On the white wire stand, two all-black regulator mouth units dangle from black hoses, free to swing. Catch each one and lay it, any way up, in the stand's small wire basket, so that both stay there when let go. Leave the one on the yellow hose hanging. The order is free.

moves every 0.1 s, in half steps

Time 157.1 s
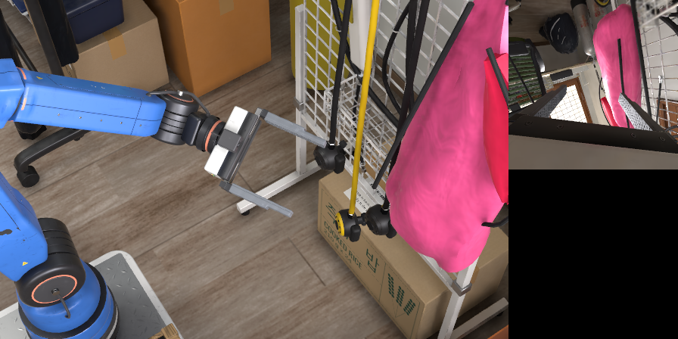C556 R513816458588507453546460579127

R499498498
R501510506509502504500
R501530520524504512500
R503548532538506519500
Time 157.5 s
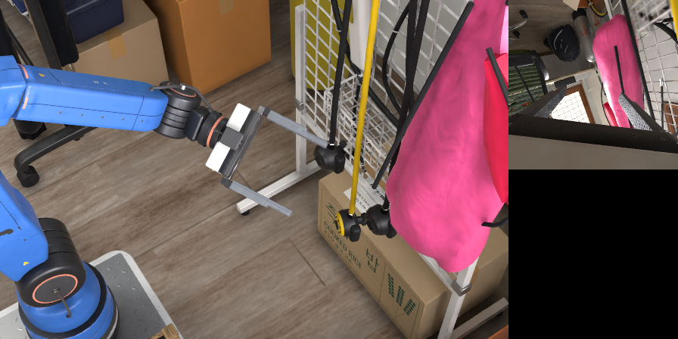C556 R514821461586518452550454573127

R504562543550510524500
R505568549557514525500
R502568553559514524500
R500566554558514522500
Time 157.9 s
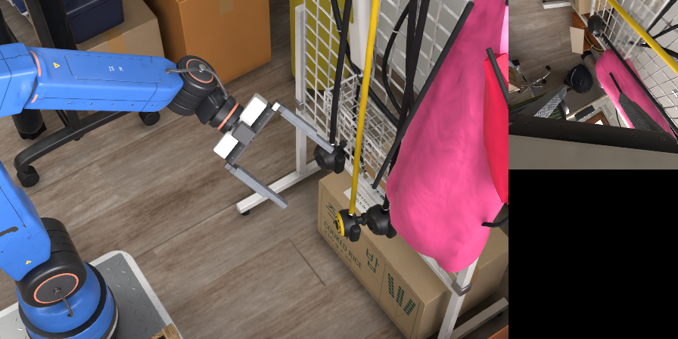C556 R514836472575551458566439544127

R501564551558516522500
R502562553558518522500
R500560554557520520500
R500560554558522518500
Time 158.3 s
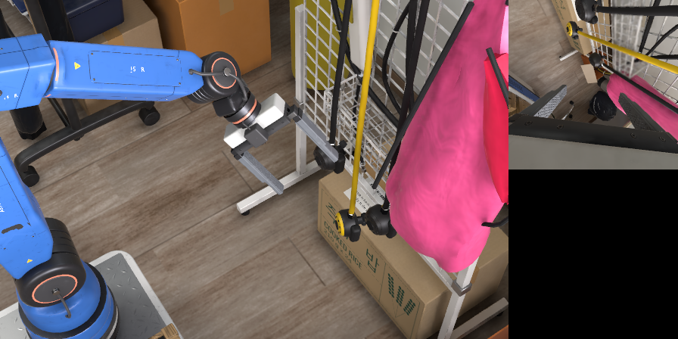C556 R514850484561575475579439507127

R501558555557524516500
R503558555556526514500
R501558555556526514500
R501558555555528512500
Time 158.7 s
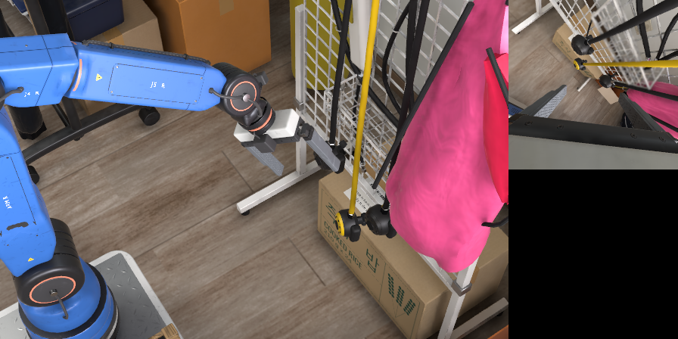C556 R515864496550587498582453467127

R504558556554532513500
R505560558551534512500
R503560559550536511500
R504558556547538510500
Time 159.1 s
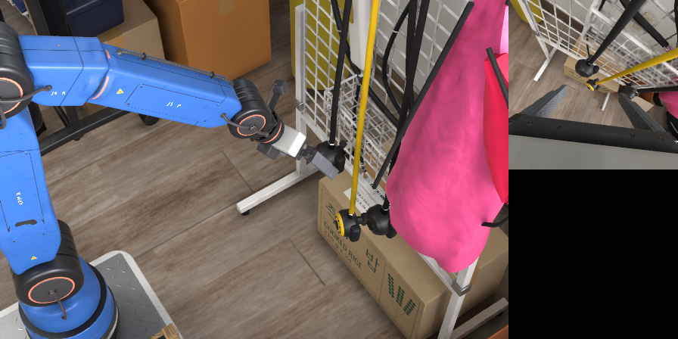C556 R516877509545588519570479432127

R505556554543540510500
R505548545533534508500
R503534532523524506500
R498518519513514504500
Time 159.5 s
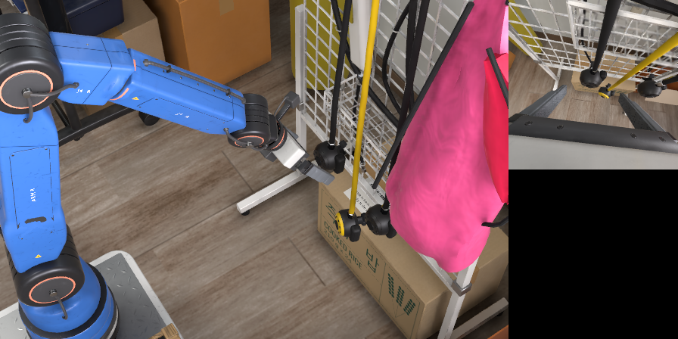C556 R518887518545585527553499415127

R497506508
R498498501
hold
hold
hold
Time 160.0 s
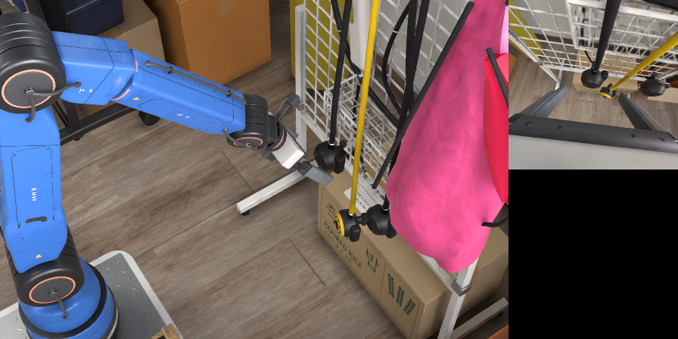C556 R517887519545585527552500415127

hold
R499494498
R499494498502500499500
hold
hold
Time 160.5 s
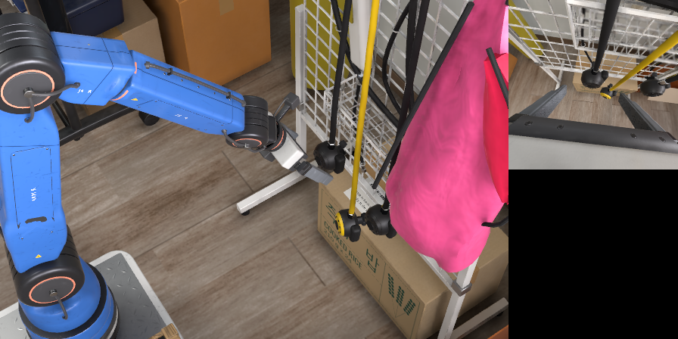C556 R517887519545585528552500415127

R502498499500500500497
R515510508
R530524519501500502492
R543538528
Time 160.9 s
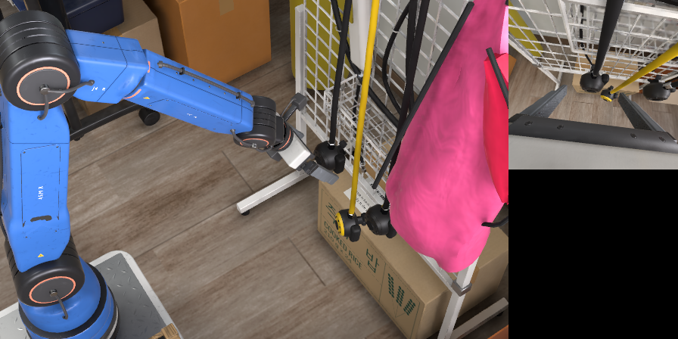C556 R522891521545585528552500415119

R552544532500500500490
R548542529
R538530523
R522514513
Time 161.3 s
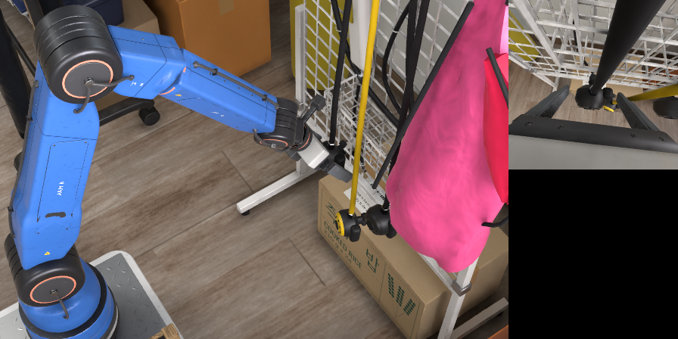C556 R531900527544585528552500415116

R512502505501500497460
R504498503501500497460
R501498502500500500460
R500498500500500500490
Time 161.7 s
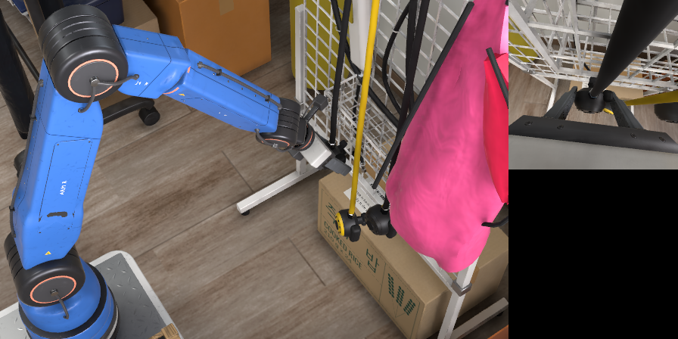C556 R532901528545585527552500415077

R499496498500500500490
R499496498500500500490
hold
hold
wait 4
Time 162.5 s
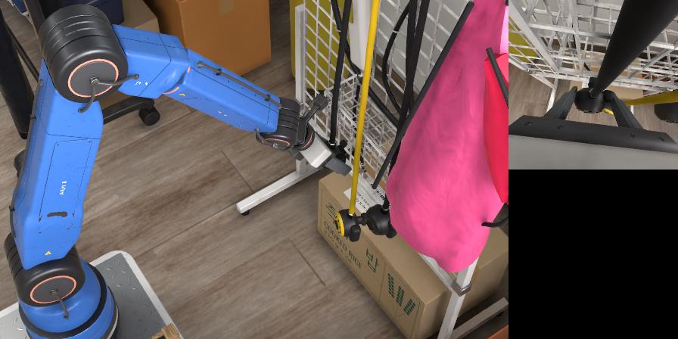C556 R532901528545585527552500415076

R488490495497498504500
R479484493494498505500
R478480491493498504500
R481482489489498501500
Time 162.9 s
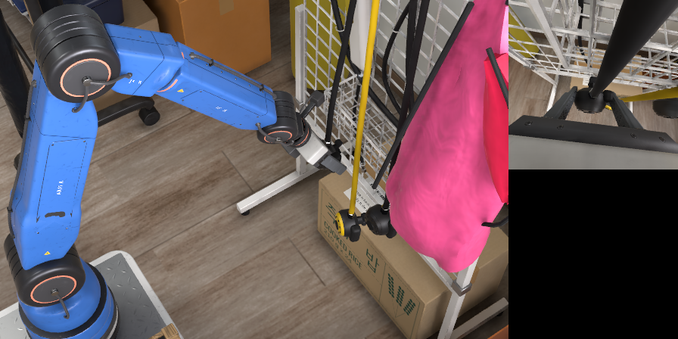C556 R529899527543587525554498416076

R486482489488500499500
R486484489488500499500
R487484491489500496500
R488484490488500495500
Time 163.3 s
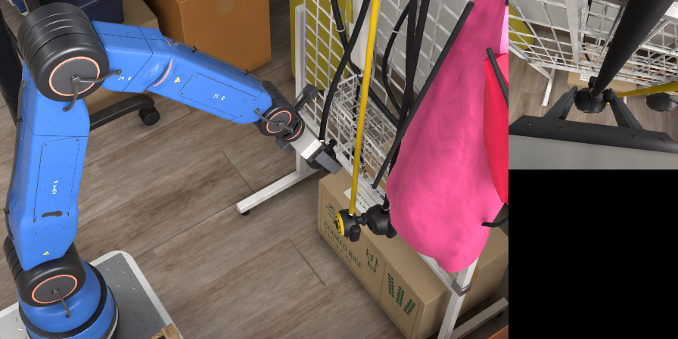C556 R526896525544588517554490416076

R488482490487502493500
R489478492488502490500
R491472491489500487500
R490466489488500486500
